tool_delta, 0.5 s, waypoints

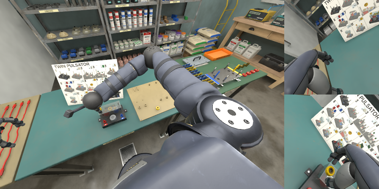R -271 506 296, 0 100 0, -60 0 80, 39, tips 9 18 124, 24 73 125, 6 72 125, -10 40 66, -22 39 60. L -540 421 123, -2 100 1, 39 2 -92, 75, tips 15 -2 124, 24 -91 126, 7 -92 126, -10 -41 66, -22 -39 59. Base. Head -39 51. Camera 616, 0 78 63, 100 0 0

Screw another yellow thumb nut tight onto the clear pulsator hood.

R494494500499500458497t506503500m500499500r500500500l500500500 L501500499500500500499t500500500i500500500m500500500r500500499l501500500 B500500500 E501500
